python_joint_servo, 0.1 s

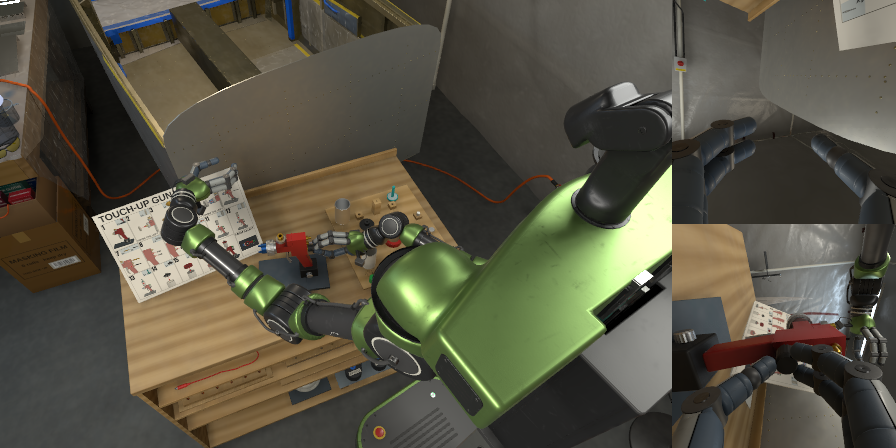R joints -21 5 89 39 -60 -55, 561 132 1022, 41 91 0, 0 0 100, 13, tips 0 -16 145, 12 14 146, -12 15 147. L joints 23 38 70 67 -53 -154, 792 284 1248, 42 -90 -11, 91 42 -4, 51, tips 0 34 145, 12 -33 146, -12 -34 146. Torso joints 736. Base. Camera -84 457 2066, 52 -32 -79, -53 -85 -1
right.servo_j([-0.366, 0.087, 1.551, 0.676, -1.045, -0.952])
right.gripper.move(0.013)
right.move_thumb(0.000, -0.016, 0.145)
right.move_index(0.012, 0.014, 0.146)
right.move_middle(-0.012, 0.015, 0.147)
left.servo_j([0.402, 0.667, 1.219, 1.177, -0.927, -2.695])
left.gripper.move(0.051)
left.move_thumb(0.000, 0.034, 0.145)
left.move_index(0.012, -0.033, 0.146)
left.move_middle(-0.012, -0.034, 0.146)
torso.move(0.736)
base.move(0.000, 0.000, 0.000)

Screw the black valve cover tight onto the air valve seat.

right.servo_j([-0.320, 0.146, 1.462, 0.896, -1.270, -0.761])
right.gripper.move(0.000)
right.move_thumb(0.000, -0.010, 0.143)
right.move_index(0.012, 0.012, 0.145)
right.move_middle(-0.012, 0.009, 0.144)
left.servo_j([0.402, 0.667, 1.221, 1.177, -0.927, -2.694])
left.move_index(0.012, -0.034, 0.146)
left.move_middle(-0.012, -0.033, 0.146)
